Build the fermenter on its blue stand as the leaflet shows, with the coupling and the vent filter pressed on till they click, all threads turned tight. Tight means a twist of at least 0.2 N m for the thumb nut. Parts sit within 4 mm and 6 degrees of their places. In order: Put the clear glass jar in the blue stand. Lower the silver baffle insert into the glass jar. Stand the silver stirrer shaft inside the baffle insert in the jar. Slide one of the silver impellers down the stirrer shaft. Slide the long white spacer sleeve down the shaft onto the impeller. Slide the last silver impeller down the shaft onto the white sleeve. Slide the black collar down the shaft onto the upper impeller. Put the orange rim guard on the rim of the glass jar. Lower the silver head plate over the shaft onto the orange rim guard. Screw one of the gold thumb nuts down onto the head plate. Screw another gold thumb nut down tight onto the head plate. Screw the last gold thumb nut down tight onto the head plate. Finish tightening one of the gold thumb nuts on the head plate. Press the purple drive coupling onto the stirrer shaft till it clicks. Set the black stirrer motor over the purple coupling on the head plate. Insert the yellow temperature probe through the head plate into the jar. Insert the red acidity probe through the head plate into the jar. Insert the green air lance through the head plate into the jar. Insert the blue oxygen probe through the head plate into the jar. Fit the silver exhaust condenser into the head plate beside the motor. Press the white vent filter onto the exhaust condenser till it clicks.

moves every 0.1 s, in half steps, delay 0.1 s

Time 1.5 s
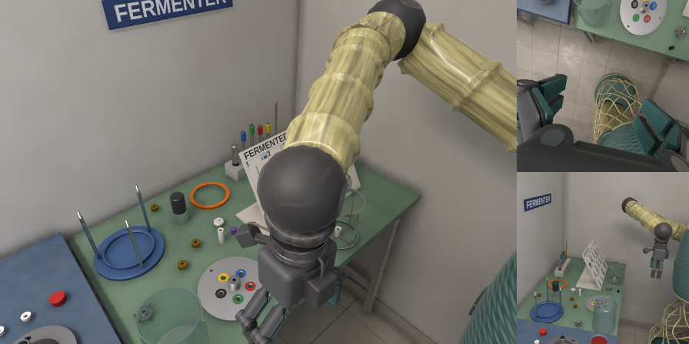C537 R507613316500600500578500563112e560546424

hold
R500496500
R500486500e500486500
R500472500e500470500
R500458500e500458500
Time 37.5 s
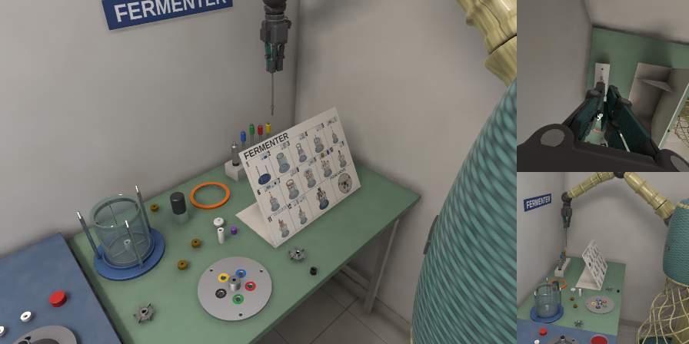C537 R508604546500600500557500418006e564489458

R422464412500462500500e487464462
R415476402500458500500e478470462
R411488399498456501500e472478462
R409494398498456501500e471484465
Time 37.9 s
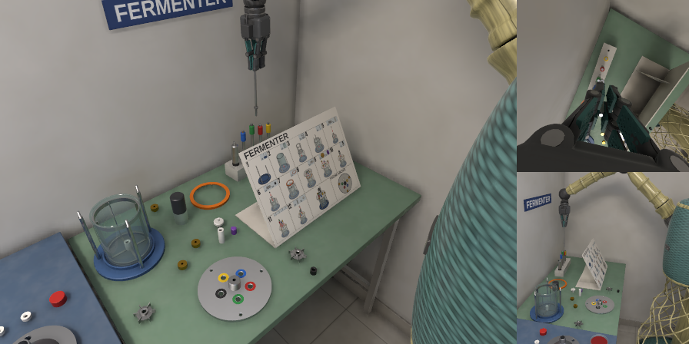C537 R491597527501600501578500438006e560481449

R409496400498456501500e470488468
R411496399500456500500e469492469
R411496399500456500500
R411496399498456501500
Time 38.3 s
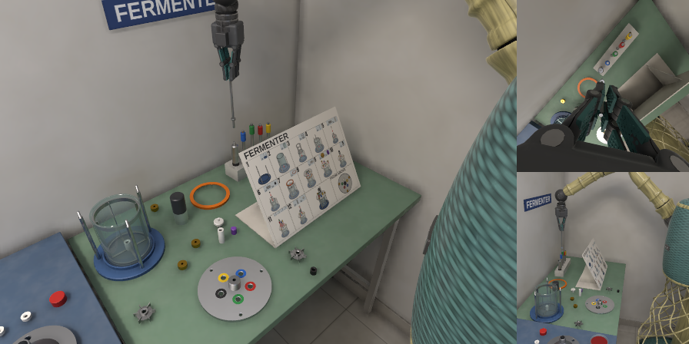C537 R474597508501600500593500463006e553478441

R411496399498456501500
R412496401498458501500
R412496401498458501500e461508475
R411496399500456500500e461512475
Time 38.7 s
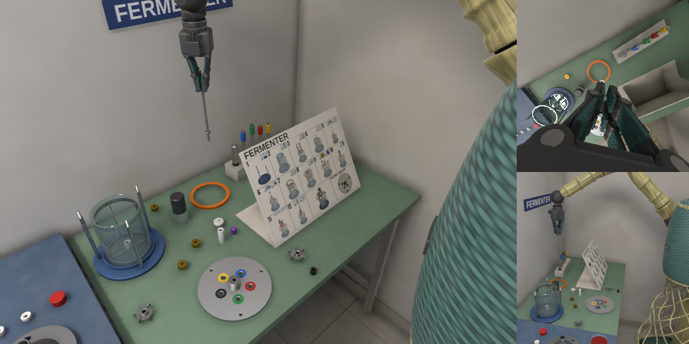C537 R453596483501600500600499499006e545478433

R411498399500456500500
R412498401498456501500
R410496397498456501500
R413496398500456500500
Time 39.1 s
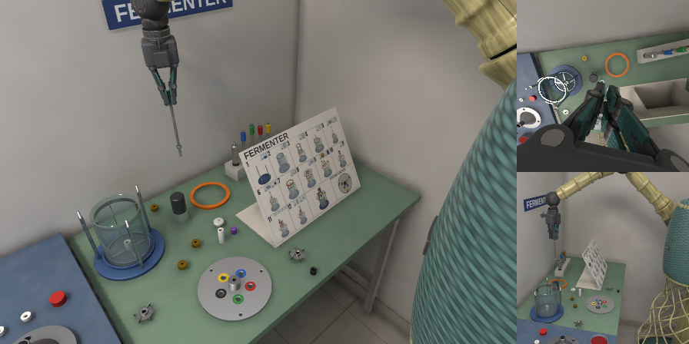C537 R434596462501600500595499532006e535481427

R412496401500456500500e452528471
R411498399498456501500
R412500401498456501500
R413506403498456501500
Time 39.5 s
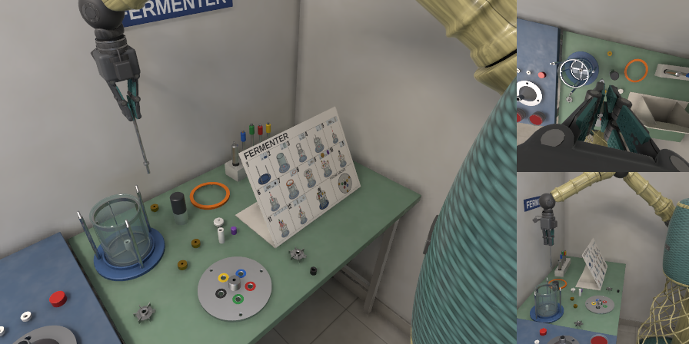C537 R415595440501600500579499561006e523488419

R421518410501462502500
R435536425501468502500
R457562450499478503500e462554490
R477586476498488501500
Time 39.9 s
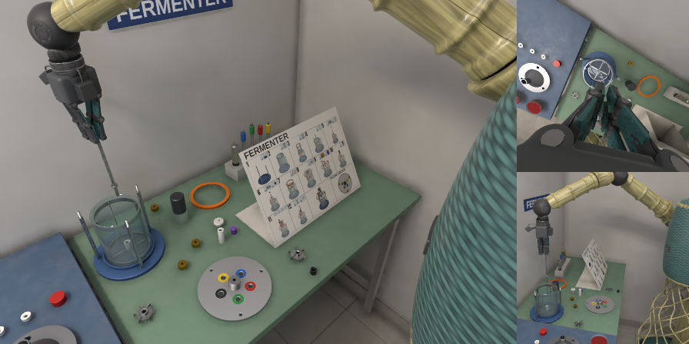C537 R400599423501600500561499579006e511498410

R492610493
R497620499
R500610500
R503590501
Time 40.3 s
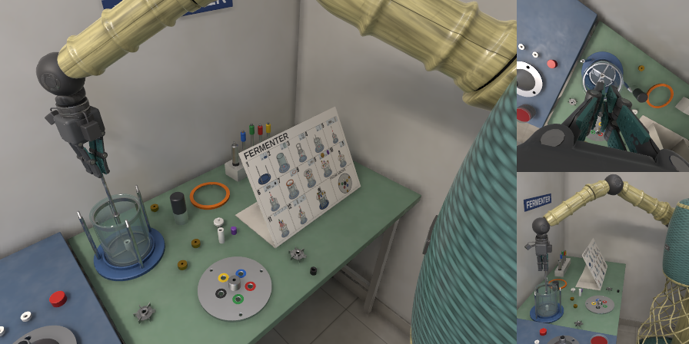C537 R397624420501600499557500582006e504511411

R503556501
R503530501
R501510502
hold
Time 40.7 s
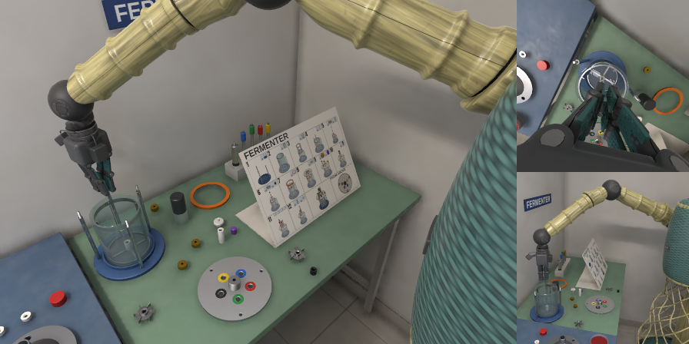C537 R397636420501600500557500582006e501518411

hold
hold
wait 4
R502510499
R502522499
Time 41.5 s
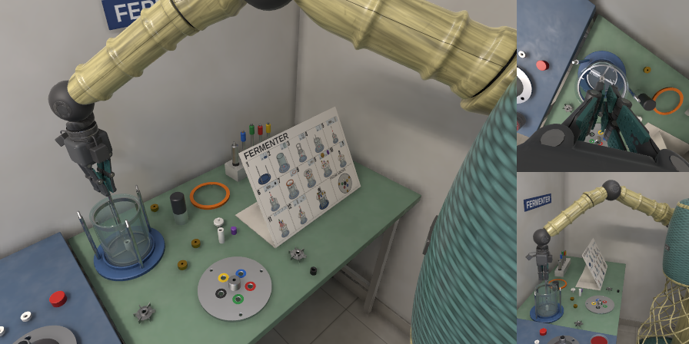C537 R397636420501600500557500582006e501519411

R502526499e496516506
R500520500e497516508
R500510500
hold
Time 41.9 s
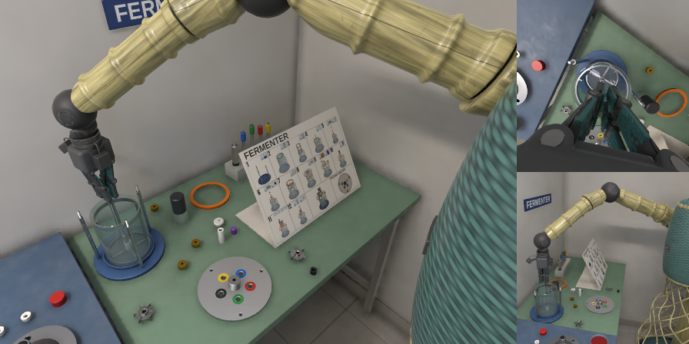C537 R397641420501600499557500582006e500522412

hold
hold
R500514500
R500526500
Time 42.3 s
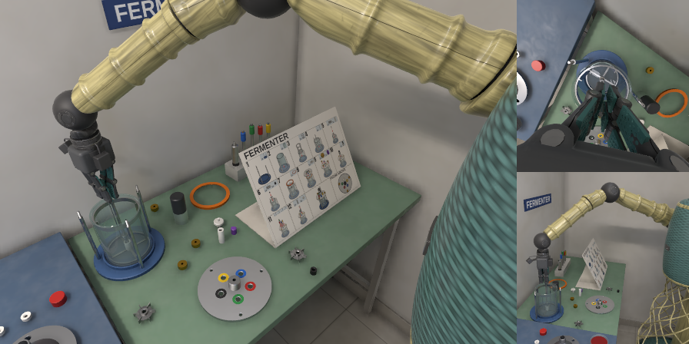C537 R397641420501600500557500582006e500522412

R501528497
R502518499
R502508499
hold
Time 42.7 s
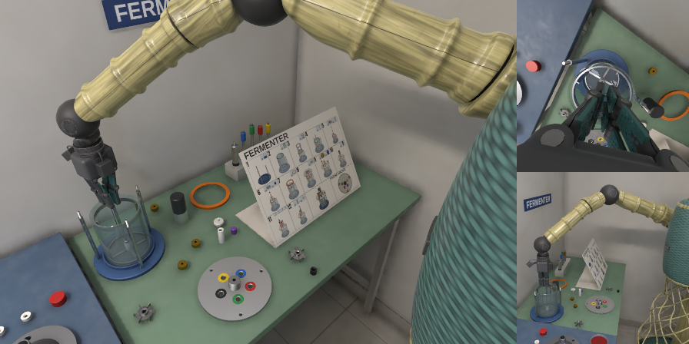C537 R397646420501600500557500582006e499525412

hold
hold
R500500500
hold
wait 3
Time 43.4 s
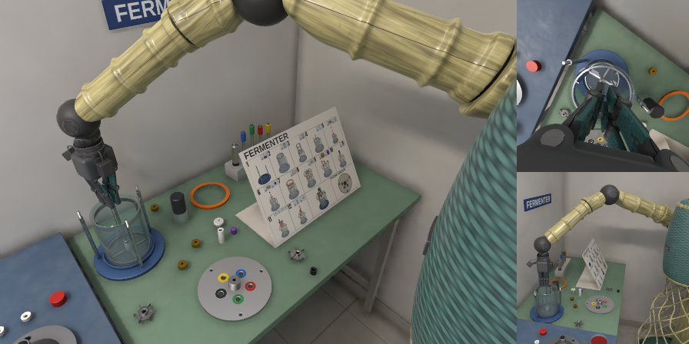C537 R397646420501600499557500582006e499525412

hold
hold
hold
R500500500500500500518
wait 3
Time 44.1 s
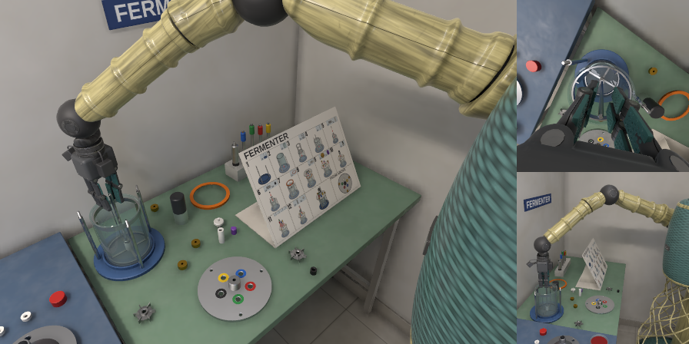C537 R397646420501600499557500582024e499525413

R500494500
R499476498
R502454499
R508432498
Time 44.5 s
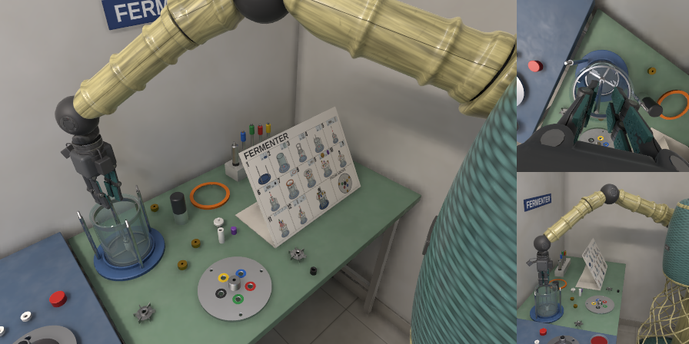C537 R397643420501600499557500582024e499524412

R517424498500498500503
R537442497
R559470497499498498508
R588500496499496498500e545436522
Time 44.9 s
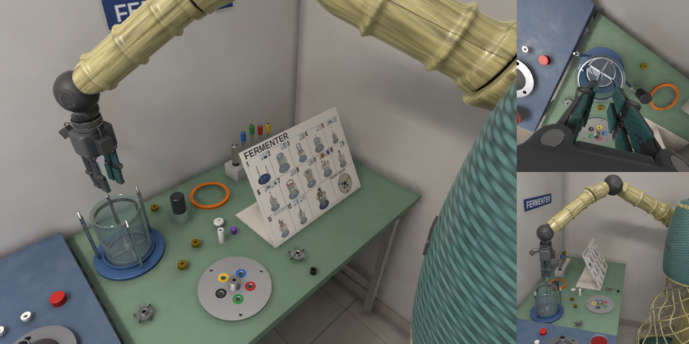C537 R401630420500600500556500583027e504512412

R609516494500494500504e551432526
R624526493500492500500e552436523
R628528492499492498505e550442520
R626532493499492498500e546450515
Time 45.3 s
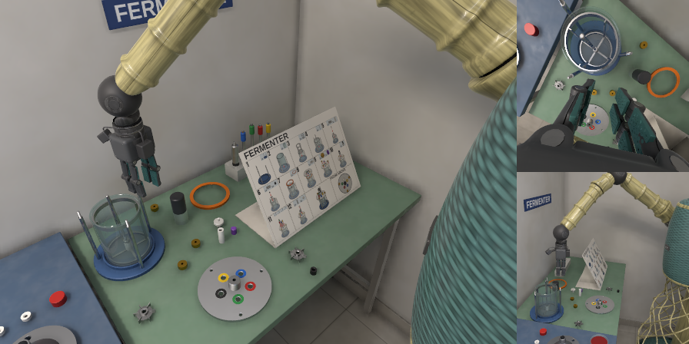C537 R427634419500600500552500585041e515497417

R626534493499492498505e542456512
R626536493499492498500e537462511
R626534493499492498504e532466506
R627534494501492497500e529470504
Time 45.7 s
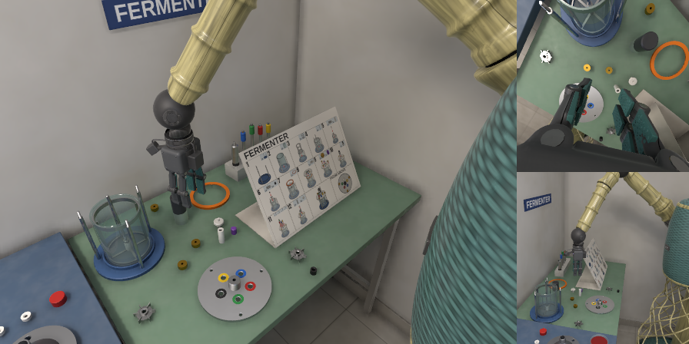C537 R454641417500600500547500588051e524487419

R626534493501494497505
R628534492499494498500
R626534493499492498505
R624534493499492498500
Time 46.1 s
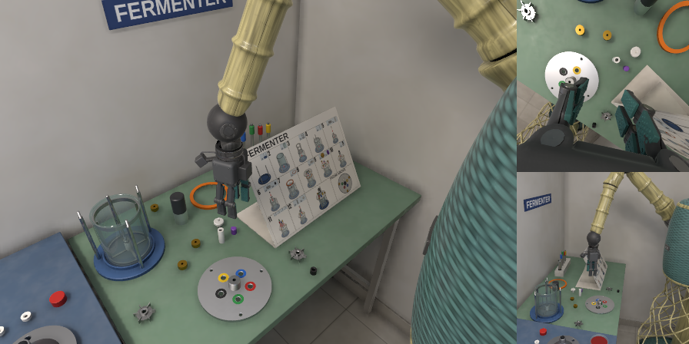C537 R482648416500600500543500590061e529481419

R622540493499494498503
R608554493502494499500
R591572494502494499500
R572594495499496498500
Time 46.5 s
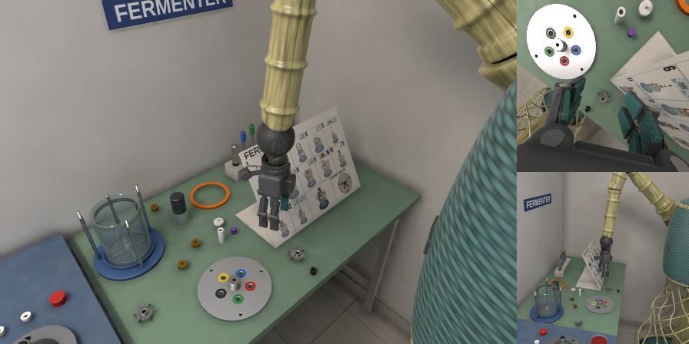C537 R507659414500600500538500593066e526481414

R555606499499496498503
R544598498
R534576496502498499500
R522548495
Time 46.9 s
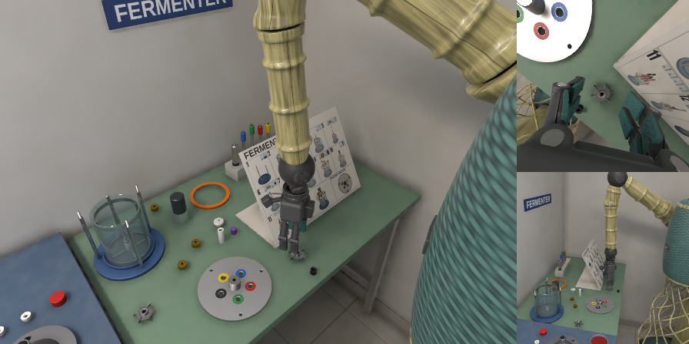C537 R518678414501600499536501593069e509500409

R513526498e474534479
R504512500
hold
hold
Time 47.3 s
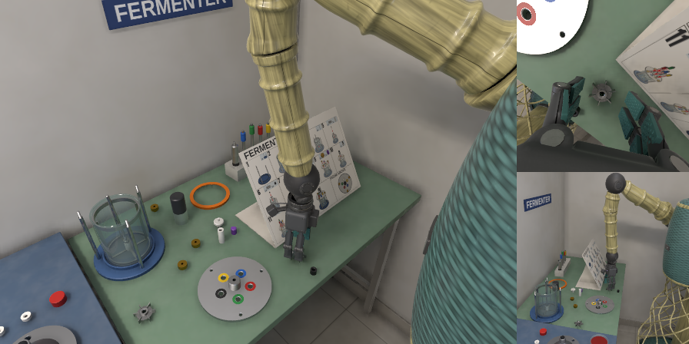C537 R521685414501600500535500594069e503509405

R500502500500500500496
R504516498
R504532496500502500492
R504534496
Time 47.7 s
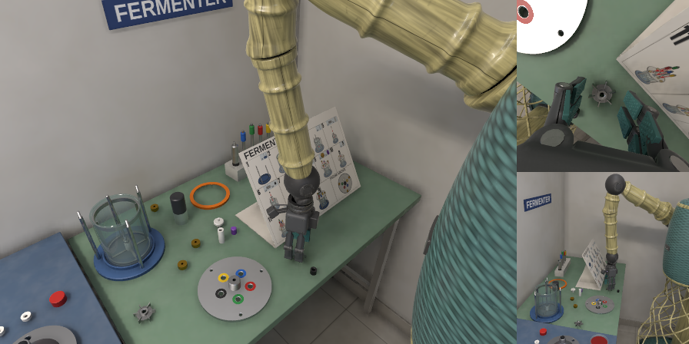C537 R521687414501600499536500593062e502510405

R503524496
R501512497
R500504500
hold
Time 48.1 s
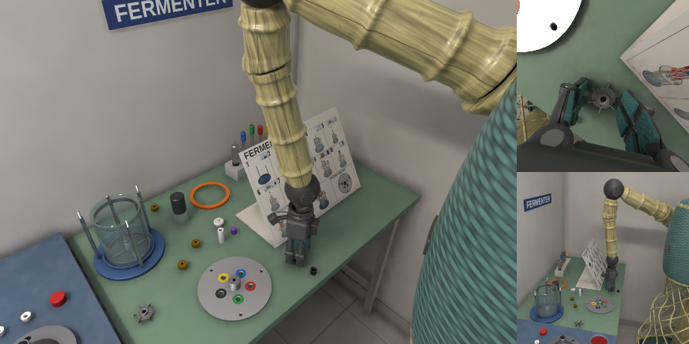C537 R522692413501600500536500593058e499516404

R500500500500500500460
R500500500500500500460
R500500500500500500460
R500500500500500500490
